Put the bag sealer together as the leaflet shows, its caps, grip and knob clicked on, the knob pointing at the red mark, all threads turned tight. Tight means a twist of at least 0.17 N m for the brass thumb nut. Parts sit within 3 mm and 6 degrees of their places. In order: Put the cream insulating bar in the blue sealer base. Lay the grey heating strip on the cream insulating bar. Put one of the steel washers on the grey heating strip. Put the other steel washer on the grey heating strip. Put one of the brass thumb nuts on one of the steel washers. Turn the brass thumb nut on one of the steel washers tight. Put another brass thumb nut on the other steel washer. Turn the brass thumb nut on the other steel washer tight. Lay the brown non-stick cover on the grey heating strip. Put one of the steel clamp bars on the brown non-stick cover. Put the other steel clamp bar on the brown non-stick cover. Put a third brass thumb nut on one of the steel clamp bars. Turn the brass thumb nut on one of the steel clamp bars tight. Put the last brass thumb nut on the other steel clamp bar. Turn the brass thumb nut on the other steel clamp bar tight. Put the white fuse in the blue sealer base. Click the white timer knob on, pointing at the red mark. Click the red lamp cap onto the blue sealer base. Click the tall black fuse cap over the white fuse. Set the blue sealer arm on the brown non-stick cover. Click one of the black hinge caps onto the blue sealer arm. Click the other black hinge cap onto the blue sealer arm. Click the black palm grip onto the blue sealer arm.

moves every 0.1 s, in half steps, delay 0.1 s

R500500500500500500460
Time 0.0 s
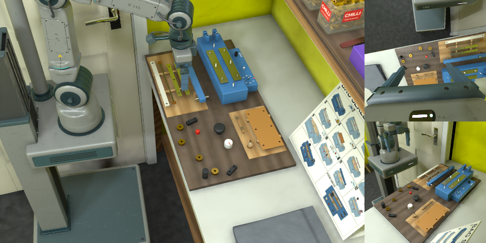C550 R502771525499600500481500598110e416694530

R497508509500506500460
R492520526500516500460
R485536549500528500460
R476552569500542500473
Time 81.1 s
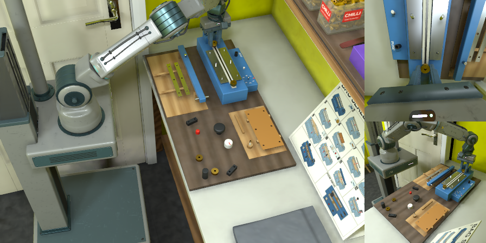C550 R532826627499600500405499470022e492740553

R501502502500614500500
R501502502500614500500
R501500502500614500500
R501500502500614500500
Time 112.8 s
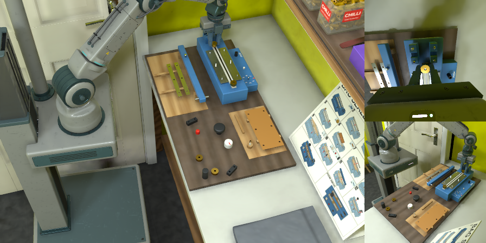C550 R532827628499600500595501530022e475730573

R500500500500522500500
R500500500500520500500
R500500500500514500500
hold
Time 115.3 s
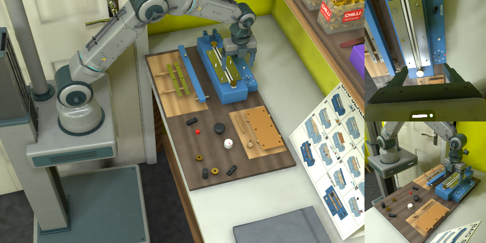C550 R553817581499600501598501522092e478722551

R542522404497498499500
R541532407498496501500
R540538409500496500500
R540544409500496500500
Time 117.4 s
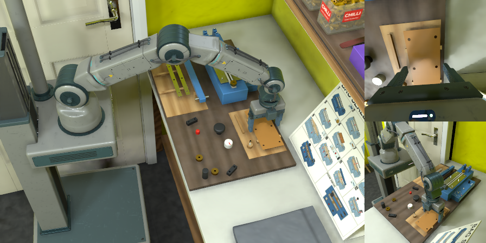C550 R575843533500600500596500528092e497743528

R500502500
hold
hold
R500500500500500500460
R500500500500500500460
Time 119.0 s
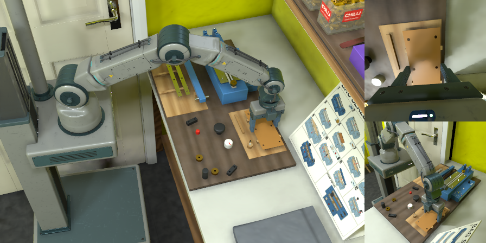C550 R575842533500600501596500528079e497743528

R474422550
R467418566
R463426573
R457446581
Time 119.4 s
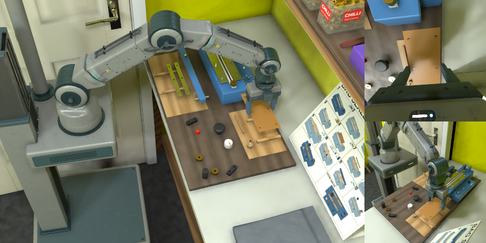C550 R570827543500600500596500528079e490732533

R454464591
R452480598
R453490600e474480536
R452498598
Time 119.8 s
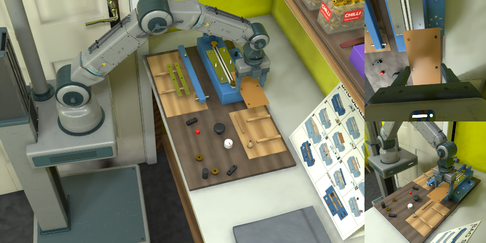C550 R561818561500600500596500528079e482724541

R450502598
R449506601501498502500
R450510598
R455514593
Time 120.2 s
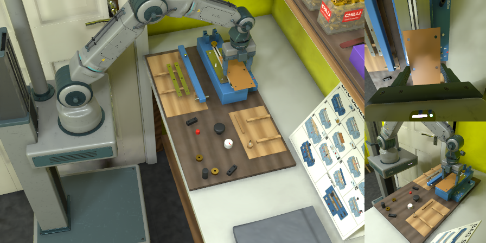C550 R550818582499600500596501528079e478721549

R458516585502500499500
R469522561
R483522531
R495514510
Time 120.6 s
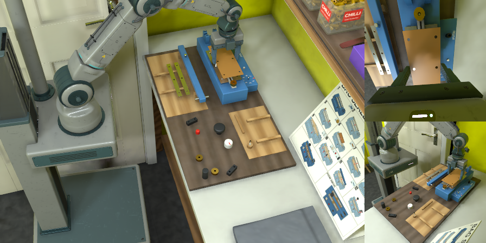C550 R541822599499600500596501529079e475722558

R499504503
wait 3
R500500500
R500502500
R500506500498500501500
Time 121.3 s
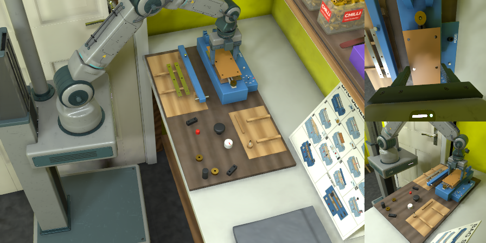C550 R540824600499600501596501529079e475722558

R500508500
R500506500
R500504500
R500504500
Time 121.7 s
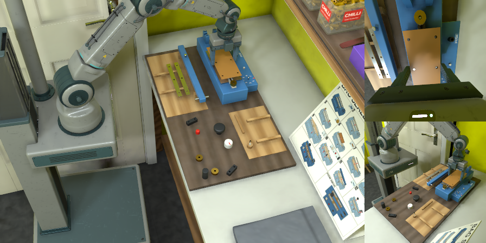C550 R541825600499600500596501529079e476723559

R500506500
R500508500
R500508500
R500506500
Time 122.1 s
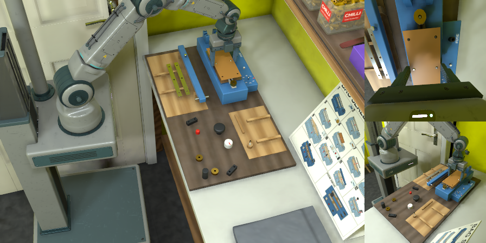C550 R541826600499600500596501529079e476724559

R499504498
R499504498
R500504500
R500504500
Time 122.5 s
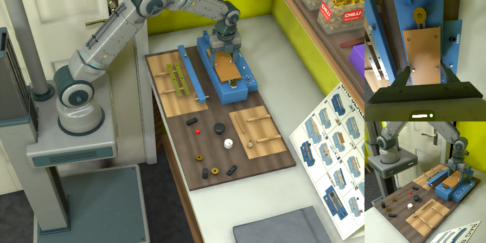C550 R541828600499600500596501529079e477724559

R500504500
hold
R500502500
hold
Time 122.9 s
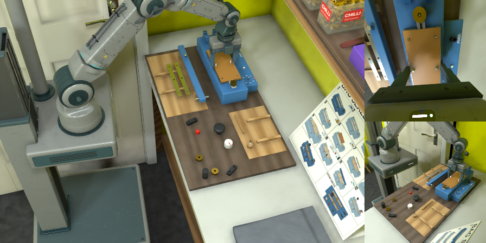C550 R541829600499600500596501529079e477724560

hold
hold
R500498500500500500510
R500500500500500500509
hold
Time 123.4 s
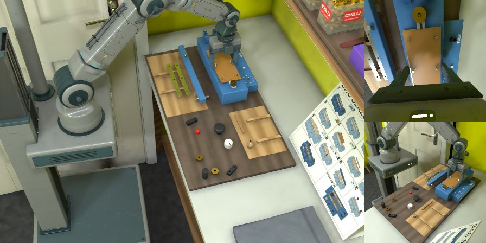C550 R541829600499600500596501529089e477725560

hold
R500490500
R500476500
R500466500
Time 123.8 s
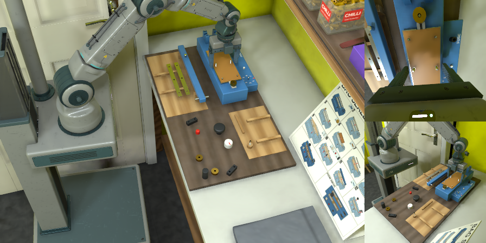C550 R541828600499600500596501529088e477724560

R499468498
R499476498
hold
hold
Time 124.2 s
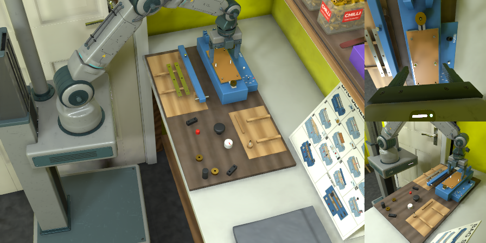C550 R541822600499600500596501529088e475722559

hold
hold
R480496498500500500460
R458492495500500500460
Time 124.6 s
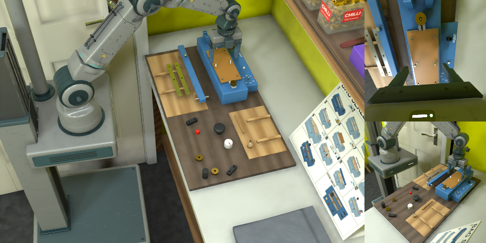C550 R540822600499600500596501529086e475722559

R430486491500500500460e456458481
R410488487500500500471
R398498485
R397514487
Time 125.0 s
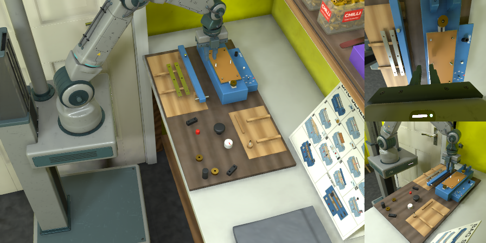C550 R525820598499600500596501529019e466714555

R405536487
R416554488500502500500
R429564489
R445566493
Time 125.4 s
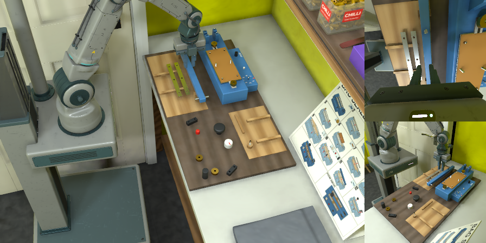C550 R506828595500600500596500528019e457708554

R469556495
R491540499
R500520500
hold
